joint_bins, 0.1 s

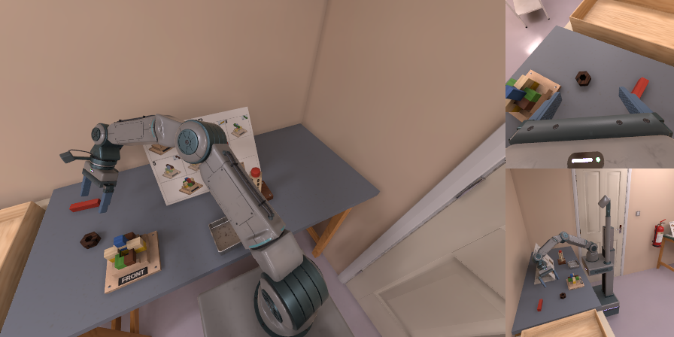R joints -12 56 43 62 7 68 92, 532 464 123, -38 54 -76, 83 56 -1, 110. Torso joints 461. Base. Camera -1 119 635, 65 -27 -71, -39 -92 0

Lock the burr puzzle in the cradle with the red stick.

121 130 118 122 129 114 149 255 128 128 128 128
